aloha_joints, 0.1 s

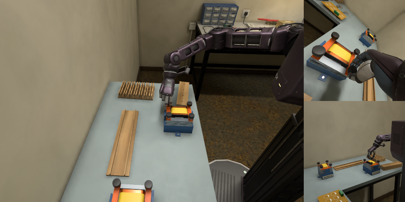R joints 78 20 -94 73 112 -55 -56, 514 42 116, 0 0 -100, -13 99 0, 17, tips 12 26 104, 20 54 105, 5 56 105, -9 34 54, -18 33 48. Torso joints 749. Base. Camera 382 652 662, 25 -71 -66, -94 -34 1
[1.366, 0.349, -1.639, 1.269, 1.951, -0.954, -0.974, 0.21, 0.012, 0.026, 0.104, 0.020, 0.054, 0.105, 0.005, 0.056, 0.105, -0.009, 0.034, 0.054, -0.018, 0.033, 0.048, 0.749, 0.000, 0.000, 0.000]

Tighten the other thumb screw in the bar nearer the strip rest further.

[1.439, 0.418, -1.779, 1.466, 1.739, -0.693, -0.437, 0.02, 0.017, 0.054, 0.091, 0.018, 0.039, 0.100, 0.004, 0.039, 0.098, -0.009, 0.034, 0.052, -0.017, 0.033, 0.047, 0.750, 0.000, 0.000, 0.000]
